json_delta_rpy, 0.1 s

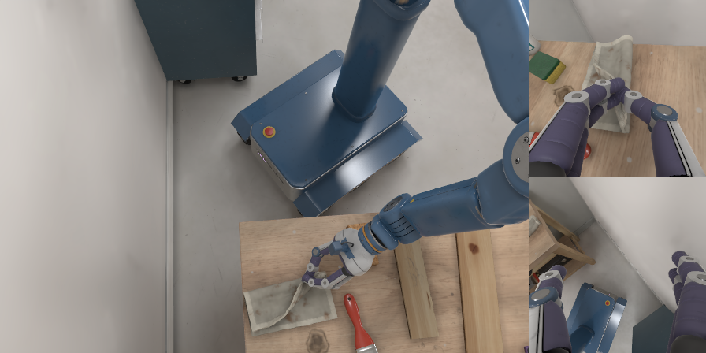R 536 -232 1123, 48 33 -81, 40 -91 -14, 126, tips 0 -75 146, 12 74 147, -12 74 147. L 508 431 823, 77 -9 -63, -31 -92 -25, 0, tips 0 5 146, 12 0 146, -12 -3 147. Camera 637 442 1721, -19 -26 -95, -81 59 0

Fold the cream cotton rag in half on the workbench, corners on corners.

{}
